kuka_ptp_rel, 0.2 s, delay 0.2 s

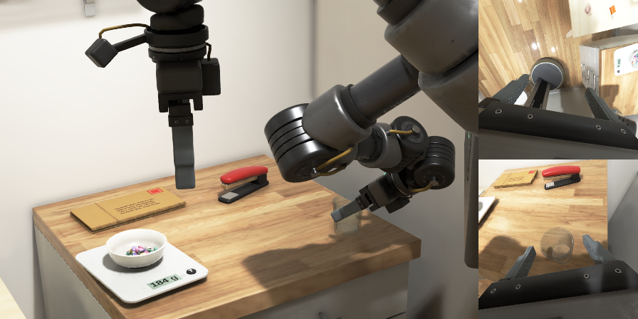R joints 56 -2 125 120 33 -102 37, 327 -541 930, 74 -31 -60, -38 -92 0, 93. L joints 134 9 -119 113 -54 32 -147, 448 81 1251, 0 0 -100, 34 -94 0, 110. Torso joints 890. Camera 158 893 1573, 25 -90 -35, -97 -26 -3

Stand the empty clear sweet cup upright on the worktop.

R: PTP_REL {A1 -1.12, A2 -1.55, A3 -4.27, A4 4.07, A5 -3.85, A6 -2.23, A7 8.53}
R: GRIP(93.8)
L: PTP_REL {A1 0.01, A2 -0.06, A3 0.02, A4 -0.04, A5 -0.01, A6 0.03, A7 0.02}
